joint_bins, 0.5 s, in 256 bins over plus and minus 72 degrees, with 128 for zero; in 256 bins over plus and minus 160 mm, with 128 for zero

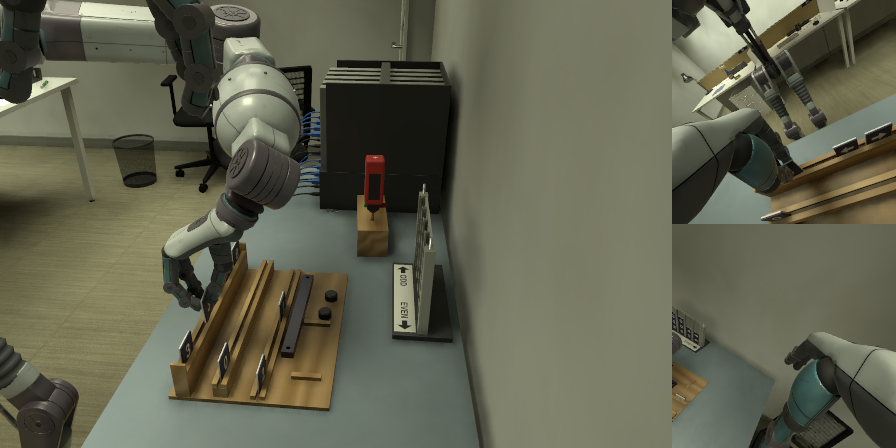R joints 16 124 23 119 102 -58 45, 605 -339 1340, 0 0 -100, 100 0 0, 119, tips 21 -14 152, 30 130 154, 6 130 155. L joints 107 25 -104 99 120 -83 -105, 529 -15 912, 1 0 -100, 99 12 1, 0, tips 21 -47 153, 30 -67 155, 6 -68 154. Torso joints 490. Base. Camera 808 -720 1433, -7 88 -47, 100 8 0

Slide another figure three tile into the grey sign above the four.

128 128 128 128 128 128 128 255 128 128 128 128 128 128 128 128 128 129 138 132 125 133 139 147 0 128 128 128 128 128 128 128 128 128 128 128 128 128
